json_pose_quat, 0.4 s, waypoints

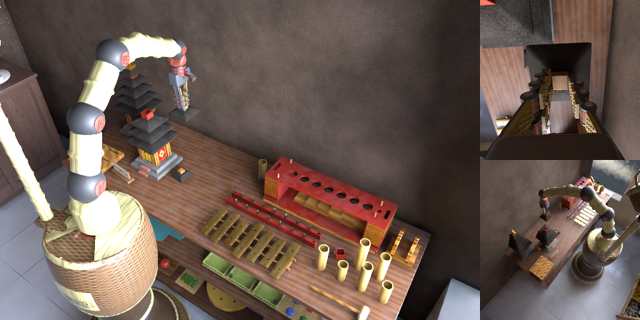R 698 -10 357, 1 -1 -100, 97 -23 1, 25. Base. Camera -657 -854 1422, 68 29 -67, 37 -93 -2
{"arm": {"position": [0.698, -0.010, 0.357], "rotation": [0.006, 0.784, 0.621, 0.001], "gripper": 0.025}, "base": [0.000, 0.000, 0.000]}

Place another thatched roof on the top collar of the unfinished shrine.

{"arm": {"position": [0.641, 0.105, 0.443], "rotation": [0.002, 0.781, 0.624, 0.001], "gripper": 0.017}}
